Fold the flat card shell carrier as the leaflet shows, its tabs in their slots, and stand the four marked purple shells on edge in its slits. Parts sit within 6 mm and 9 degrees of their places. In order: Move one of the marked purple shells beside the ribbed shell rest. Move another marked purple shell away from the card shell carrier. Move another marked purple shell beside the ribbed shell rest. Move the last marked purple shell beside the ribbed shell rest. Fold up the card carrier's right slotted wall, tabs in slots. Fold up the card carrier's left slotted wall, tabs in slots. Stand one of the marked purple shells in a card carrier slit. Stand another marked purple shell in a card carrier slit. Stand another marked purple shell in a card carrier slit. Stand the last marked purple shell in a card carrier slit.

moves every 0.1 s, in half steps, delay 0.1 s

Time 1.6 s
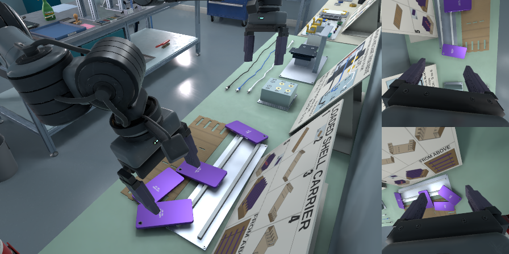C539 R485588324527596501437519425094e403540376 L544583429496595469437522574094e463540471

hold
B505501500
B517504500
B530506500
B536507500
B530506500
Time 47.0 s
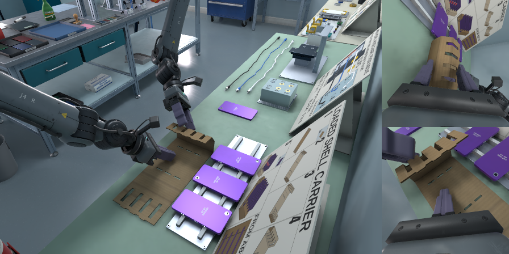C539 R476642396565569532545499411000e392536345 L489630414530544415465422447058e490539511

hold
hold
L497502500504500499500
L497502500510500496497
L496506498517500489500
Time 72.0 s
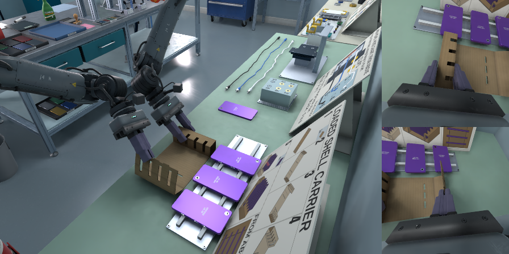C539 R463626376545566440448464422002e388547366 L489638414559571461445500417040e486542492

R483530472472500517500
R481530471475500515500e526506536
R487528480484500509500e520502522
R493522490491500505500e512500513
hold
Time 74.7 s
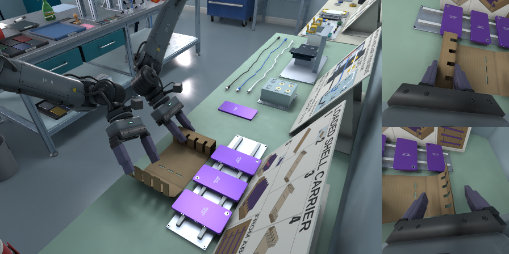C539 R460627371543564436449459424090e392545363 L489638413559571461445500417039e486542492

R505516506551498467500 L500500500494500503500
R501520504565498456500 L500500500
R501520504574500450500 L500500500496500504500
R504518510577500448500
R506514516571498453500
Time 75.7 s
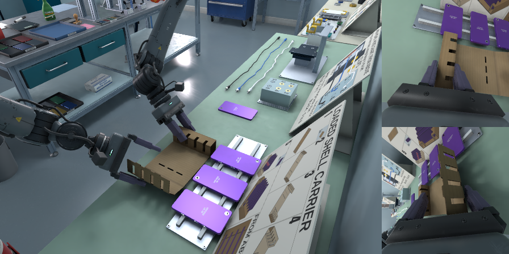C539 R464633378585553500459567438090e368538348 L489638414557571459445496417039e487542494

R505480509506500497500 L497502497503500497500
R507482510507498496500 L497502497506500495500
R507486513509498495500 L497502497507500496500
R509488516507500493500 L497502497506500497500
R511490517509500492500 L499502499504500496500
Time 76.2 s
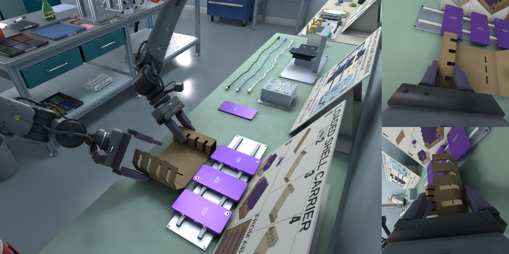C539 R466629379587550503461572442091e368537347 L489638414558571460445498416039e486542493

R511490517510500493493
R507494513509498495500
R503500509507498496485
hold
R501502504504500496492
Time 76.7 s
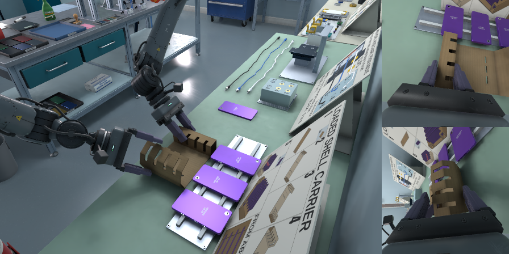C539 R467628381589546506464576446077e368537348 L489638414559570461445499416039e486542492

R501504504
R500504503503498497491
R499504501
R500504500503500500500
hold
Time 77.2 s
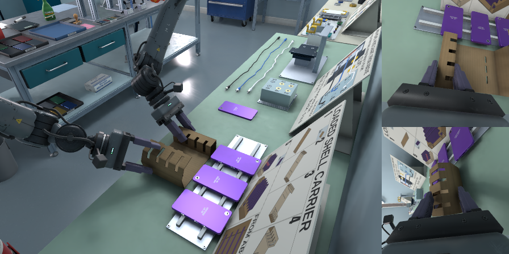C539 R467629380590544507466578447061e368538349 L489638414559570461445500416039e486542492

R501502501500500500500
hold
hold
R500500500507500496500
R500502497512498492500
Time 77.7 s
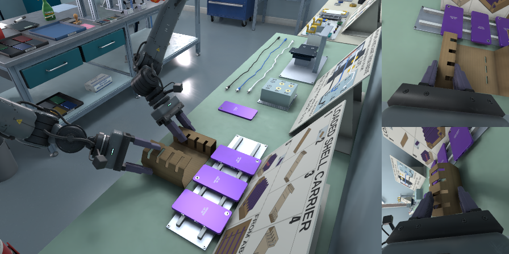C539 R467629380590544507466579448060e368538349 L489638414559570461445500416039e486542492

R501502501501498499500
R503504503487500507497
R504508507477500513506
R505512509471500519500
R507512510471500522515
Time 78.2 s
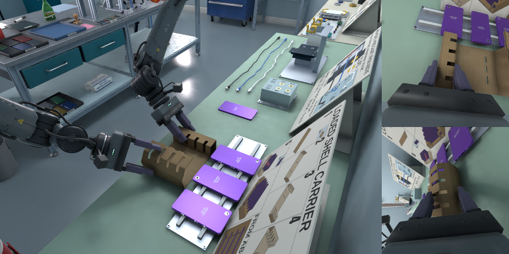C539 R467631380588547505464574444057e369539349 L489638414560570461445500416039e486542492

R505514509472500520493
R504516507475500517500
R501518504477500516490
R500516500475500517477
R497516497472500517477
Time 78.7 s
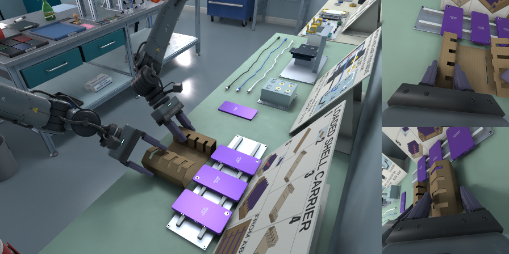C539 R468634383579561491453550428064e373540352 L489638414560570461445500416039e486542492

R500512500471500519500
R501510504472500520493
R503506503483500513500
hold
hold
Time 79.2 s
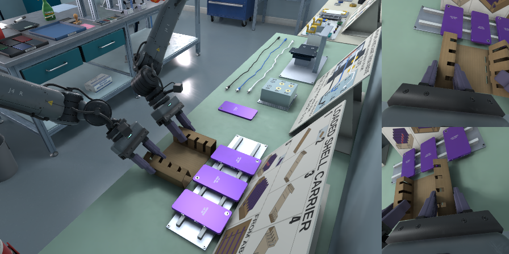C539 R468637382568569475447523419041e377543356 L489638414559571461445500416039e486542492

R504498504507500493505
R505494506516500488513
R505490506525500483500
R505488506532498479521e485486478
R503486503536498477500e485486478
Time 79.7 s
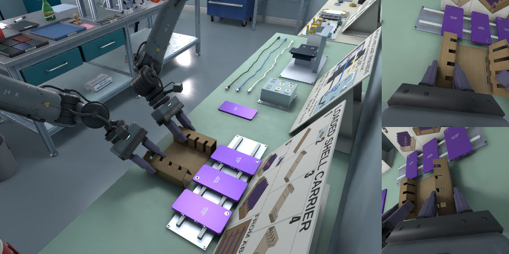C539 R468636382573566481449534421045e375542354 L489638414560570461446500416039e486542492

R497488497538500476508e482490484
R496488496539500475500
R496490496539500475504
R496490496536500474500
R495492494533500477495
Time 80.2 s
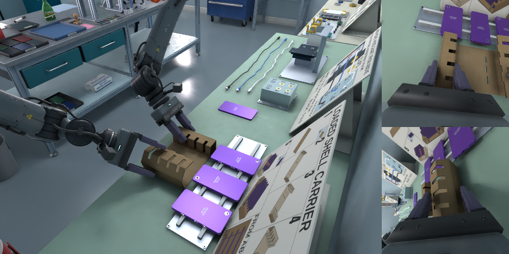C539 R468633382587550503462571440072e371540351 L489638413560570461445500416039e486542492

R496494496526500484500
R497498497517500489500
R499500499509500492506 L500502500503500500500
hold
hold
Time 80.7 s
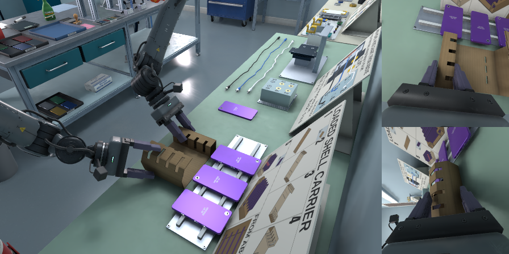C539 R467632380593536512473586457067e369541354 L489638414559571461445500416039e486542492

hold
hold
hold
hold
R501500501504500499500
R500500500507500496495
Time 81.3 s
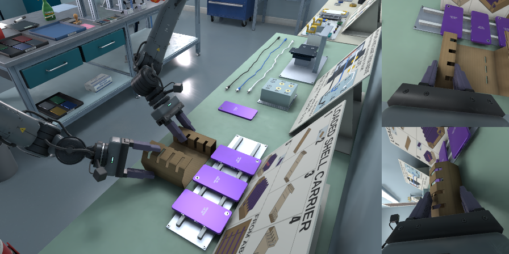C539 R467632380593535512473586457068e369541354 L489638414559571461445500416039e486542492

R500500503504500499500
R500502503497500503492
R501502504493500504500
R504502507490500507493
R505504509484500512500
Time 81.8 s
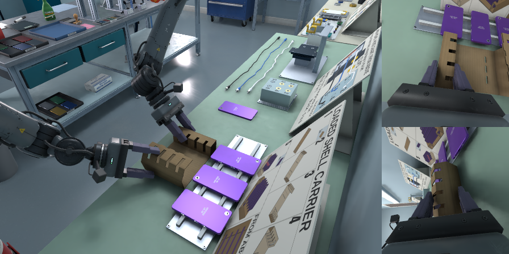C539 R467632380593536512472586457061e369541354 L489638414559571461445500416039e486542492

R507504510478498515495 L497502497501500499500
R507504510474498516500
R507504510472498517494
R504506510472500520500
R507506510474500519494
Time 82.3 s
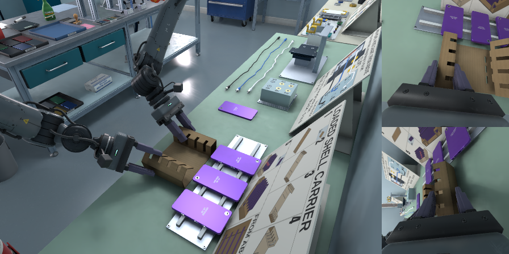C539 R467634381586551502461570440048e370540351 L489638414559571461445500416039e486542492

R505506509472498517500
R505506509471498519494
R504508507471498519500
R504508507471498519493e526510514
R504508507472500520500e529510517
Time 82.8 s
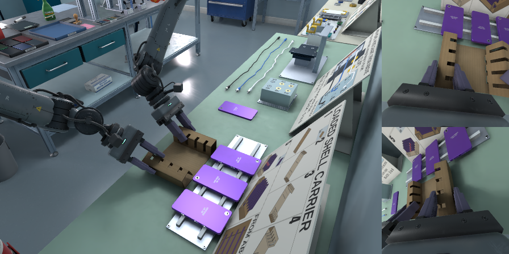C539 R468636381576564485450542424040e374541353 L489638414559571461445500416039e486542492

R504506507474500519500
R503506506484498512500
hold
R500504503499500501508
hold
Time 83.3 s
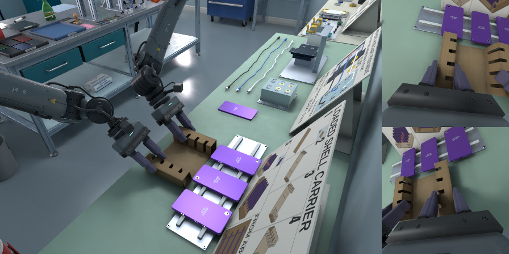C539 R468636382567569473447520418037e379543356 L489638414559571461445500416039e486542492

hold
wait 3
R499502501507500496500
R497498500513500493500
R497500497510500493500
R497502497
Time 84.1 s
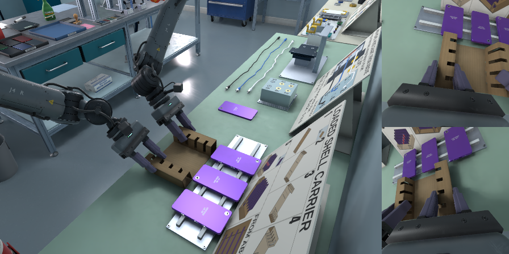C539 R468636382569568476447525419038e377542355 L489638414559571461445500416039e486542492

R497502497501500499500
hold
hold
hold
R499502499499500501504
R500502500497500503500
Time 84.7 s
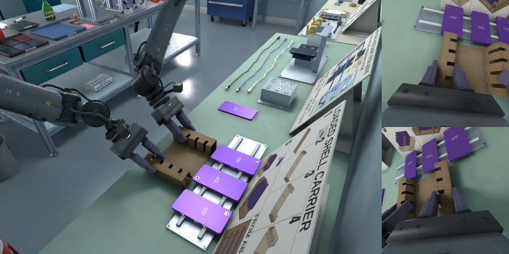C539 R468636382570568478447528420038e377542354 L489638414559571461445500416039e486542492

R499502501496500504500
R499502501496500504500
hold
hold
hold
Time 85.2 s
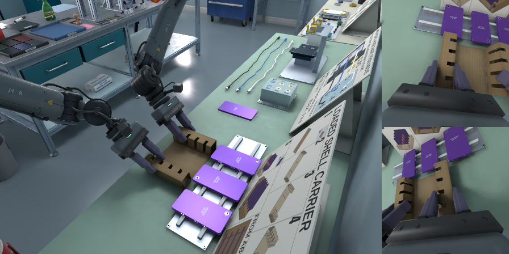C539 R468636381569568476447524419037e377542355 L489638414559571461445500416039e486542492

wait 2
R500502503497500503500
R500502503491500505500
R501502504490500507500
R501502504491500505515
R503502506491500505500
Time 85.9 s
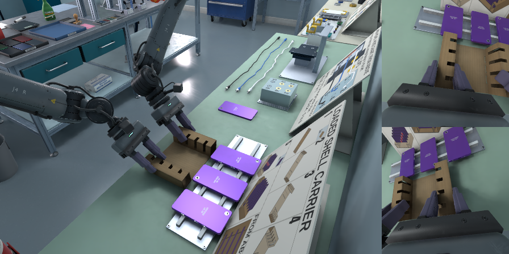C539 R468637382566569472446518418037e379543356 L489638414559571461445500416039e486542492

R503504506491500508500
R501506504491500508497
R500506500490500507500
R501506501488500505500
R503504503490500507500
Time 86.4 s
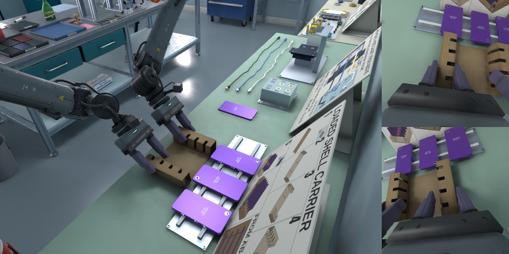C539 R469637383562571466445508417052e382545360 L489638414559571461445500416039e486542492

R505504509491500505500
R509504513493500504500
hold
R508502512500500500495
hold
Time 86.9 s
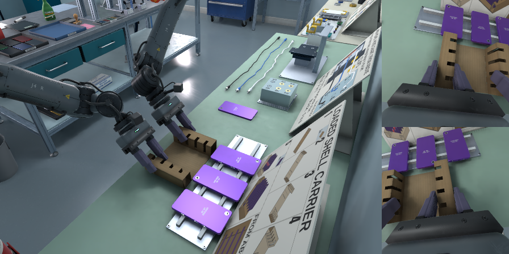C539 R468638382559570460445498417042e385546363 L489638414559571461445500416039e486542492

hold
R507502510501500501514
hold
hold
R504502507500500500496
hold
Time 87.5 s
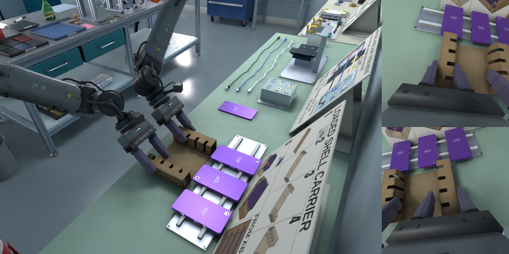C539 R469638384558571460445498416056e385546363 L489638414559571461445500416039e486542492

hold
R501502501
R504500507
hold
hold
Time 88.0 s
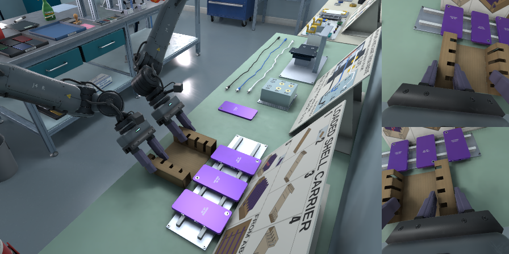C539 R468638382558571459445497417045e385546363 L489638414559571461445500416039e486542492

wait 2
R504500507501498499504
R501500501
R501506499
R503512500500500500500
R503516500
R501514501499500501480
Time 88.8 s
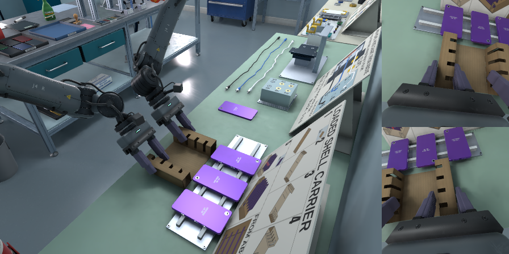C539 R469639382558571460446497416050e385546363 L489638414559571461445500416039e486542492

R501510504
R503506506500500500500
R503502506500500500500
R504504507499500501490
R505504509499502501490
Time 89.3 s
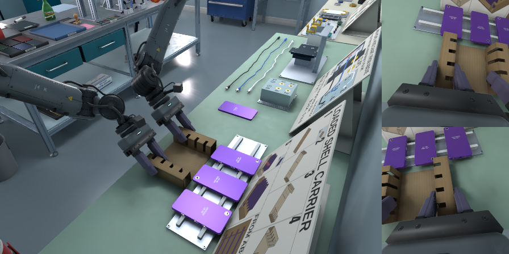C539 R469641382558571460446496416042e386546364 L489638414559570461445500416039e486542492

R505504509499502501490
R505504509499502501490
hold
R505504509
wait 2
R504502507500502500514
R503502506501502499508
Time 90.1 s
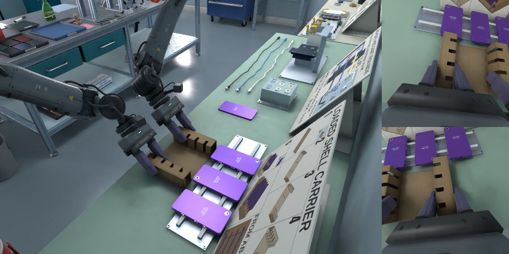C539 R469641382557571459446495416041e386546364 L489638414559570461445500417039e486542492

R501500504503502497500
R503500503
hold
R499500499
hold
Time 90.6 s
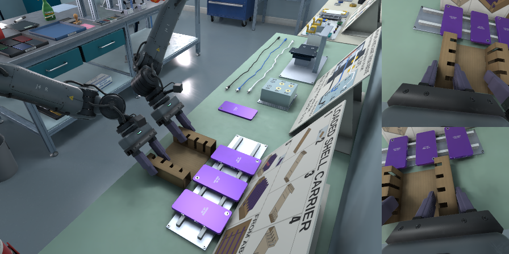C539 R469641383558571460446497416050e386546364 L489638413559571461445500416039e486542492

hold
hold
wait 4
R499500499500500500507 L499502501500500500517
hold
hold
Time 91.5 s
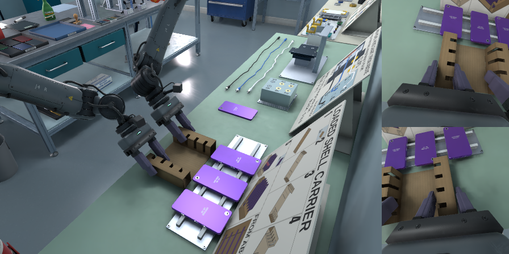C539 R469640382558571460445497416049e386546364 L489638413559570461445500416039e486542492

hold
hold
hold
R500492500
R500478500
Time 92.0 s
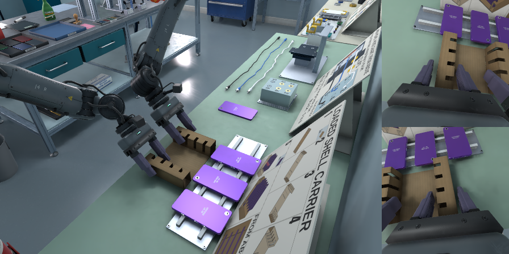C539 R469640383558571460445497416056e386546364 L488638414559571461445500416056e485542492

R500464500 L501492499
R500454500 L501478499
R500450500 L500464500
R500450500 L501454501
R499454501500496500484 L503448500
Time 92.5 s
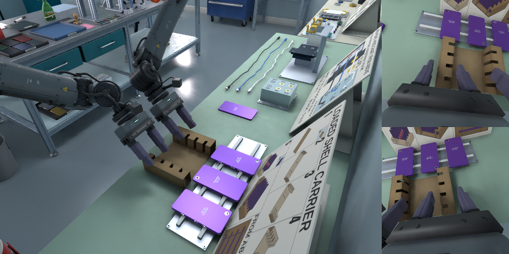C539 R468629383558571460445497416056e384544359 L488632414559571461445500416056e488541493

R493466504500492500500 L501448499
R486474505501488499500 L504462480497508508532
R483474508501486499500 L511480444486520524500
R486472508501486499500 L521492417480526535500
R487472509501486499500 L528494406485526533500
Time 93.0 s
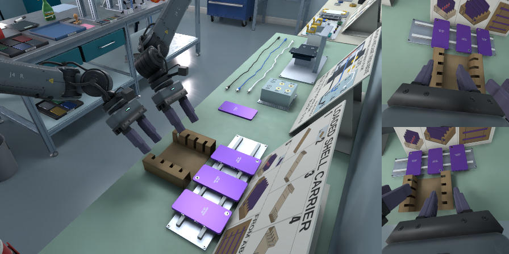C539 R465620384562571466454498411040e381540351 L490622405547574451438488422057e496536498

R483474508500486500500 L532494402493518525500
R484476506501486499500 L535492402504506516500
R488478505501488499500 L539492409514494503500
R488482505500490500500 L543494420523484490500
R490486504500492500500 L539494434525480483500
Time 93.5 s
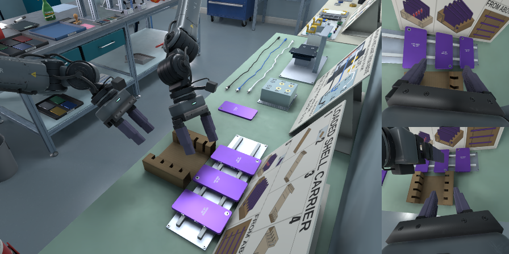C539 R462613386566571475465499406040e376536344 L500621380534580451436481426088e497535489

R491488503501494499500 L530494453523480481500
R496490504501496499500 L519496474517484487500
L509496489509492495500
L504498499503498497500
hold
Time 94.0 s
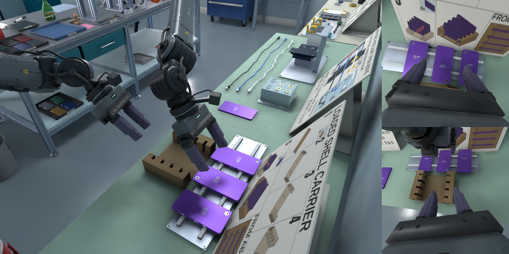C539 R460610387567571478469500405040e375534342 L506619371548582469445500416088e490534469

hold
L503516497
L509534495
L510544493497500500500
L512546492
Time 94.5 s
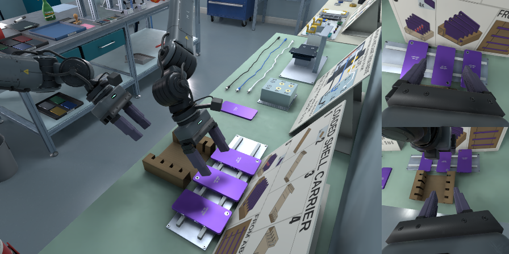C539 R460610387567571478469500405040e375534342 L508624370549581469445501416088e489534466

L512540495
L509530495
L504516499
L500506500
hold
